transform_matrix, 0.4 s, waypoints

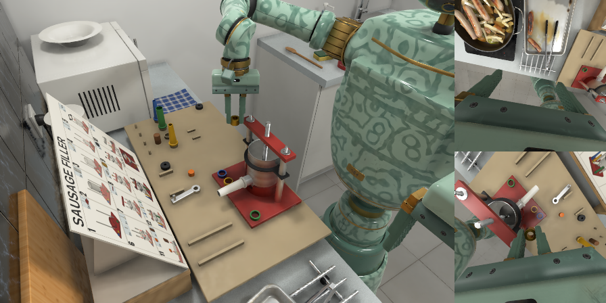R 425 -202 283, 10 17 -98, 88 -47 1, 21. L 477 324 412, 0 0 -100, 0 -100 0, 110. Base. Camera 741 336 730, -35 -65 -67, -88 48 -1
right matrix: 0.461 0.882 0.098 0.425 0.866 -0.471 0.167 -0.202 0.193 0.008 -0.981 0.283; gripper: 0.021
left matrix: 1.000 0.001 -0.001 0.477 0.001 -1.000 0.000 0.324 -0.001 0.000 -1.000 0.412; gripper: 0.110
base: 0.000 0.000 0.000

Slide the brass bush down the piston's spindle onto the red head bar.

right matrix: 0.231 0.972 0.050 0.371 0.950 -0.236 0.203 -0.144 0.209 0.001 -0.978 0.330; gripper: 0.000
left matrix: 1.000 0.001 0.000 0.477 0.001 -1.000 0.000 0.324 0.000 0.000 -1.000 0.412
